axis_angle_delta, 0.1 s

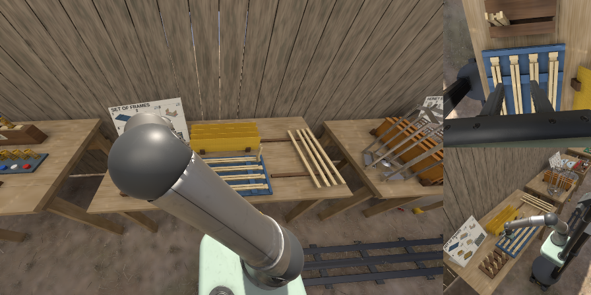R 418 330 180, 0 -1 -100, 100 0 0, 41. Base. Camera 9 145 761, 64 -4 -77, -6 -100 0

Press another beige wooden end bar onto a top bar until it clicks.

position: -1.4 5.1 -0.2; rotation: 0.98 0.12 0.19 0.3
base: 0.0 0.0 0.0
